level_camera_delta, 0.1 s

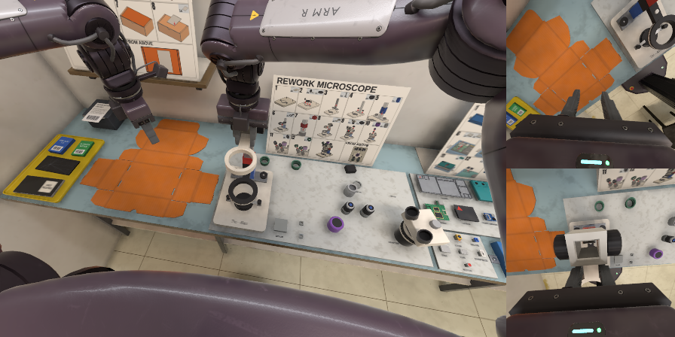R -20 404 370, 0 100 0, 99 0 -16, 28. L -274 407 397, 1 100 0, 58 -1 -82, 40. Base. Camera 672, 0 82 57, 100 0 0

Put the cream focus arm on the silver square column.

R500509500500500500489 L500500500500500500500 B500500500
